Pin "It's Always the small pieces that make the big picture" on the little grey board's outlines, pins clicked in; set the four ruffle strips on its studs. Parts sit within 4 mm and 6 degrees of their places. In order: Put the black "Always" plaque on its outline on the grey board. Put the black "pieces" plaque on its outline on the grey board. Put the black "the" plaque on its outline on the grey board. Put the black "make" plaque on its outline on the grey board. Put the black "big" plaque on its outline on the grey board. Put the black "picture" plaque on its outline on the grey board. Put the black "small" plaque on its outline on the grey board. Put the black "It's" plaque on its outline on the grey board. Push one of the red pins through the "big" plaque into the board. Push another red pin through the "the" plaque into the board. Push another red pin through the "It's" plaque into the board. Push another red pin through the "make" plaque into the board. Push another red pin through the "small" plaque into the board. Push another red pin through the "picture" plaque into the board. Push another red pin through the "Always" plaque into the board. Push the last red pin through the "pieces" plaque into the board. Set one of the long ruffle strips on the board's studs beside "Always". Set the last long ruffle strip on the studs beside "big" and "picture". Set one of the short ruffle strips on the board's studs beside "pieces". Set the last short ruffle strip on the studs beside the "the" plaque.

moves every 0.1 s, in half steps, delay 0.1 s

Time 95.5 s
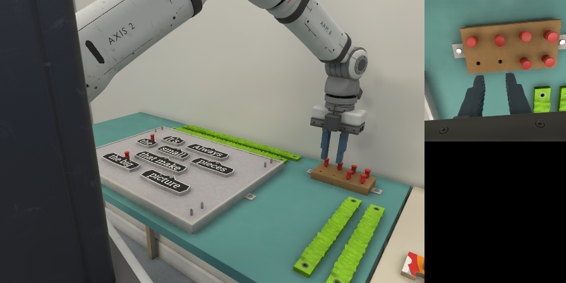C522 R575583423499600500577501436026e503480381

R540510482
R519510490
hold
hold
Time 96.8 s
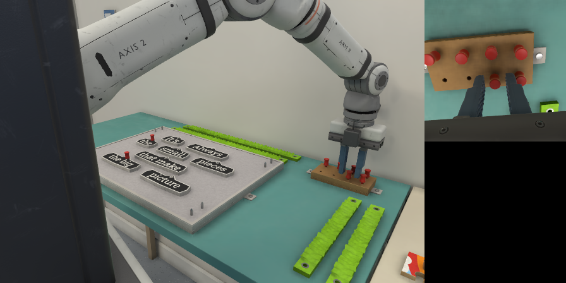C522 R583590419500600500577500436026e509489379

hold
hold
R499500502500500500474
hold
hold
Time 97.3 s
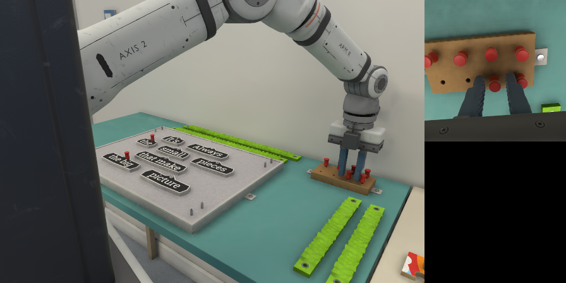C522 R583592419500600500577500436025e510490380

hold
hold
hold
R501496498
R501480498
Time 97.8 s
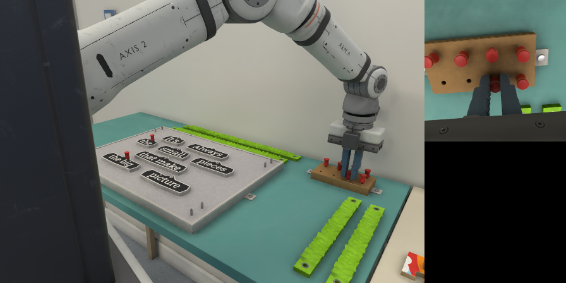C522 R582592419500600500577500436012e510490380

R497460501
R481446510
R460444526
R435456541
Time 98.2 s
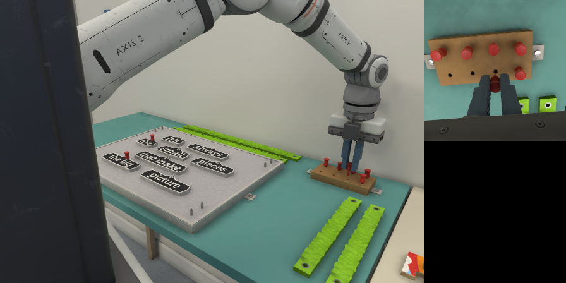C522 R581585419500600500577500436012e508485379

R417472552
R408488556
R406496557
R406500557
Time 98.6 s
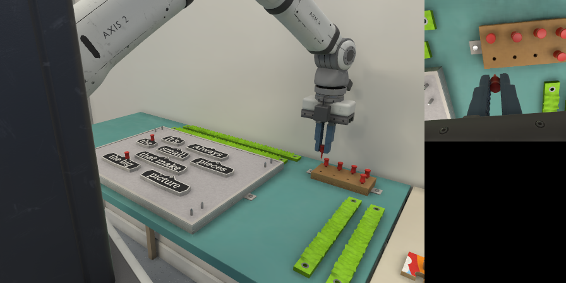C522 R565578429500600500577500436012e497475383

R407500558
R407498558
R407500558
R406500557
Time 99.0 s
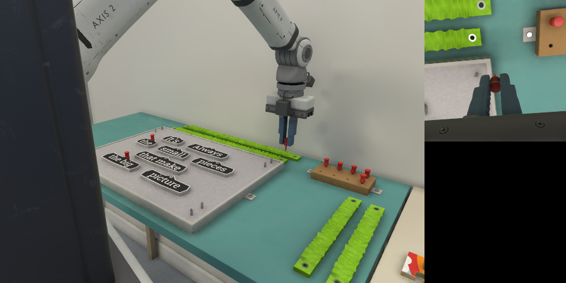C522 R545578441500600500577500436012e487469389

R407500558
R407498558
R407500558
R406500557
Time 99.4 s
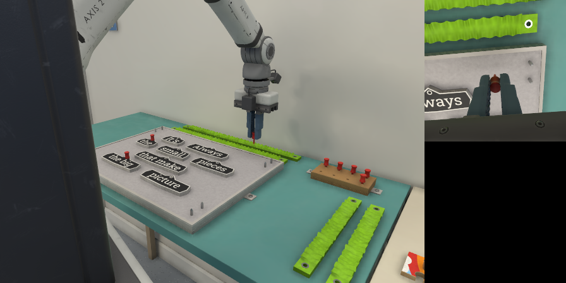C522 R526578453500600500577500436012e477466394

R406500557
R407498558
R407500558
R407500558
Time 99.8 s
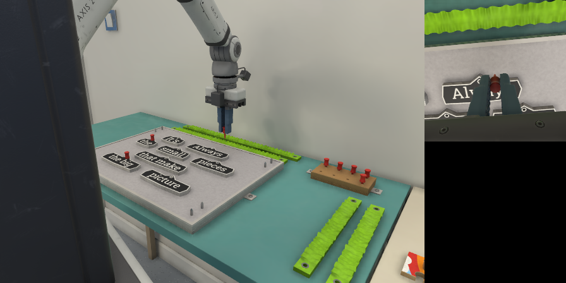C522 R506578465500600500577499436012e467465400

R407500558
R408500556
R409504554
R419512548
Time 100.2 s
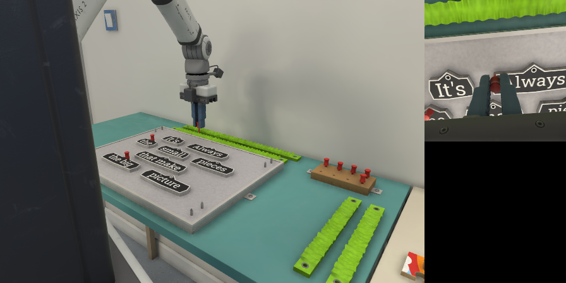C522 R486578477500600500577499436012e458466406

R433520540
R457524526
R479524513
R493514505
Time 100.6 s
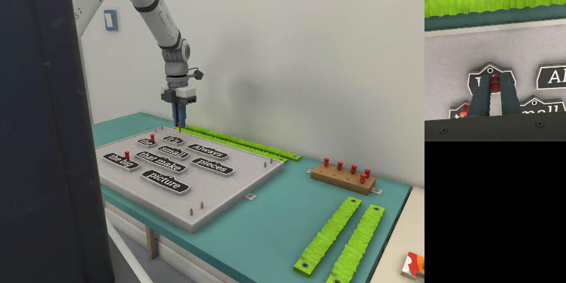C522 R472582486500600499577499436012e451470412

hold
hold
hold
hold
R501506498
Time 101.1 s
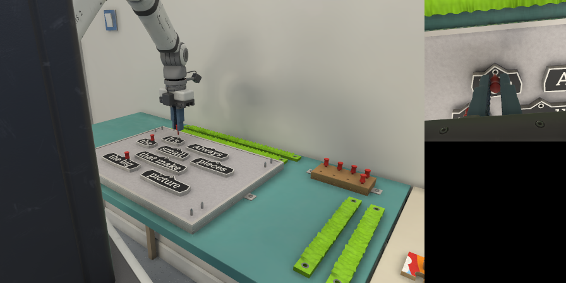C522 R471584486500600500577500436012e451471413

R501512498
R500516500
R500516500
R500518500
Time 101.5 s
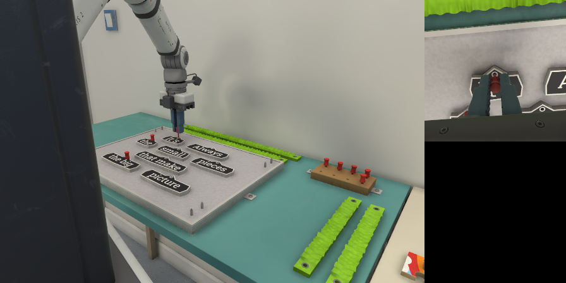C522 R471586486500600500577500436012e451472414

R500518500
R500522500
R500524500
R500522500
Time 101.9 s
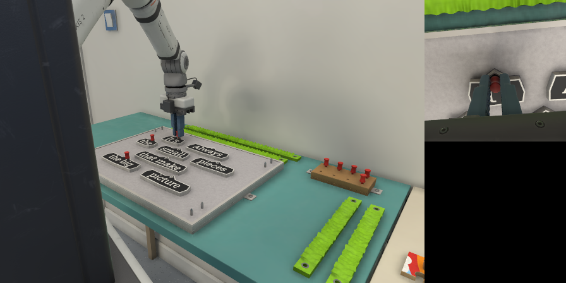C522 R471589486500600500577500436012e452474415

R500526500
R500526500
R501520498
R499514497
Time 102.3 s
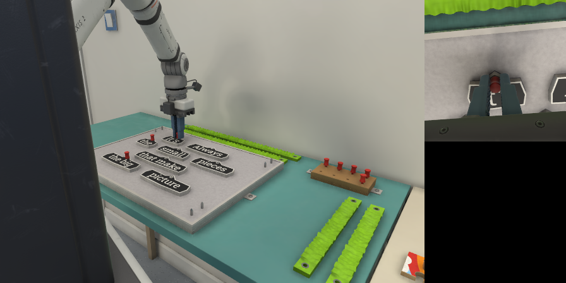C522 R471591486500600500577500436012e452475416

R499508497
R499502497
R499498497
R499496497
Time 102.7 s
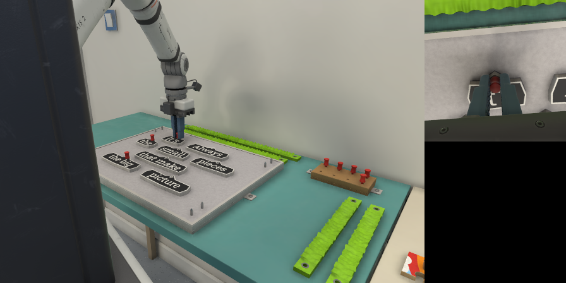C522 R471591487500600500577500436012e452475415

hold
hold
R499496497499500502514
hold
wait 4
